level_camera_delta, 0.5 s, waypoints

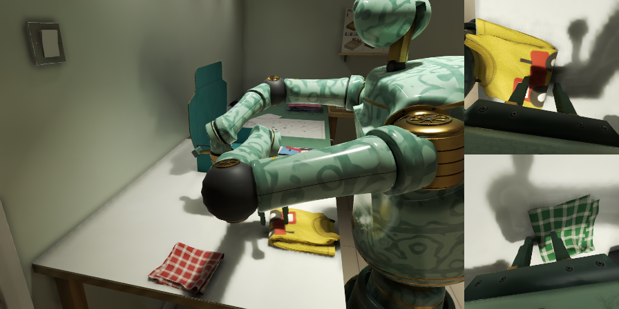R -26 461 827, 2 100 7, 25 -8 97, 37. L 108 452 693, 17 99 -3, -97 17 17, 48. Base. Camera 1266, 0 37 93, 100 0 0

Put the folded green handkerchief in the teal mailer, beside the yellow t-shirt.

R501500500 L500512500501499501500 B500500500
